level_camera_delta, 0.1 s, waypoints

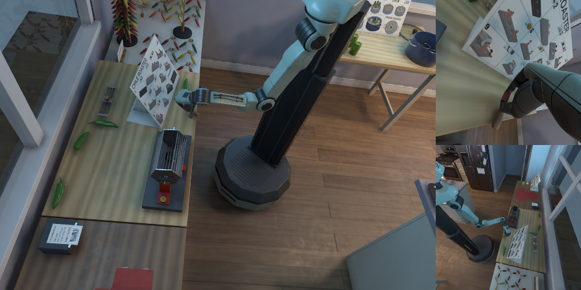R 17 1294 1137, 19 94 29, -84 1 54, 11, tips 20 35 149, 21 78 150, 8 53 81, -13 50 72. Base. Camera 1352, 12 81 57, 99 -15 0

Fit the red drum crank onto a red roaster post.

R494492492453501531489t501508498i500494499m500501498r500501499 B500500499
